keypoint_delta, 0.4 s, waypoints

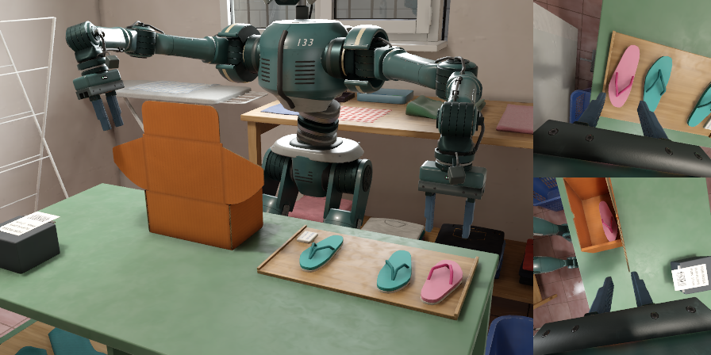R -378 302 1302, 25 96 -13, -47 0 -88, 32. L 329 443 965, -1 100 0, -88 -1 47, 56. Base. Camera 565, -1 33 95, 100 3 0

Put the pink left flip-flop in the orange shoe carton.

R500500500500500500500500500 L499588498502500500501499499 B500500500
